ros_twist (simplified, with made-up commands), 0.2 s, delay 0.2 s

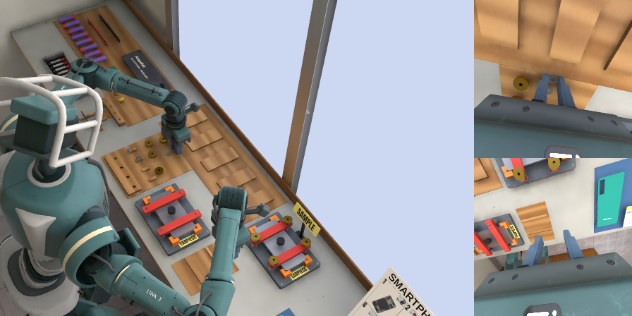R 353 -311 173, 0 -1 -100, -1 -100 1, 40. L 474 183 1, 0 0 -100, 0 -100 0, 18. Base. Camera -154 -991 1545, 39 51 -77, 84 -55 5

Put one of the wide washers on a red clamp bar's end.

right_twist: {linear: {x: 0.000, y: 0.000, z: 0.000}, angular: {x: 0.00, y: 0.00, z: 0.00}}
right_gripper: {position: 0.040}
left_twist: {linear: {x: -0.040, y: -0.087, z: 0.149}, angular: {x: 0.00, y: 0.00, z: 0.00}}
left_gripper: {position: 0.014}
cmd_vel: {linear: {x: 0.000, y: 0.000}, angular: {z: 0.00}}
